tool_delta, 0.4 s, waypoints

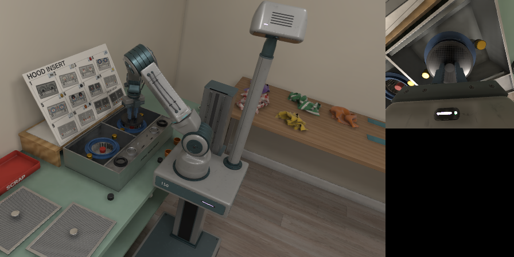R -187 865 1326, -1 100 -1, 76 1 65, 25. Base. Camera 1834, 9 56 83, 99 -16 0

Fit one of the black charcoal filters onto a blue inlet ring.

R500500510500500500476 B500500500
